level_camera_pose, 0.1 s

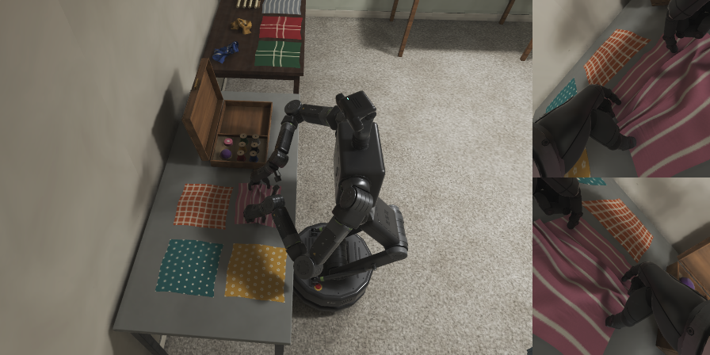R -61 1522 1140, 0 100 0, -99 0 -11, 54, tips 15 -1 125, 15 92 125, 7 44 74, -10 40 66, -21 39 60. L -82 1522 954, 0 100 0, 96 0 -27, 49, tips 15 -2 124, 15 -90 125, 6 -43 75, -10 -40 66, -21 -39 60. Base. Camera 2336, -1 78 62, 100 2 0
R485881535500600500401500489054t500500500i500500500m500500500r500500500l500500500 L480880489500600500596500473049t500500500i500500500m500500500r500500500l500500500 B500500500

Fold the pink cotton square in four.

R485882535500600500401500490039t500511500i500490500 L480881488500600500596499473036t500491500i500509500r500500499l499500500
